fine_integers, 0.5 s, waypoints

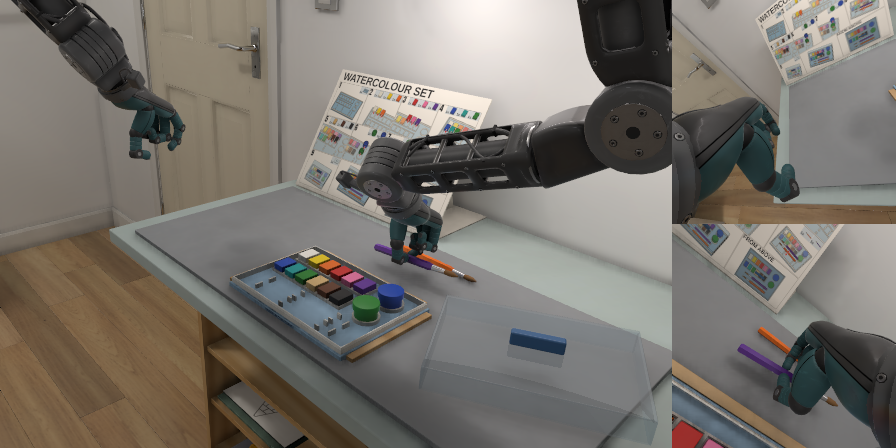R 290 -98 34, -1 0 -100, 91 -41 -1, 1, tips 18 34 106, 19 56 108, 7 44 66, -10 41 58. L 256 363 176, 0 0 -100, -99 15 0, 31, tips 16 -15 107, 16 -79 108, 6 -43 74, -10 -40 66. Base. Camera -618 -257 507, 87 28 -41, 32 -95 3
28976,-9830,3368,-26299,-17090,58,88,1787,3419,10617,1850,5634,10798,665,4378,6599,-994,4131,5776,25583,36255,17566,20499,-23754,-34,3095,1563,-1501,10725,1577,-7885,10756,605,-4308,7360,-979,-4012,6568,0,0,0

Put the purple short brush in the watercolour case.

25959,-7806,6240,-19714,-23813,845,0,1787,4109,10311,1952,4940,10486,667,4481,6250,-994,4231,5576,25576,36220,17571,20499,-23755,-36,3144,1559,-1511,10718,1552,-7894,10756,607,-4322,7312,-977,-4011,6578,1,9,-1
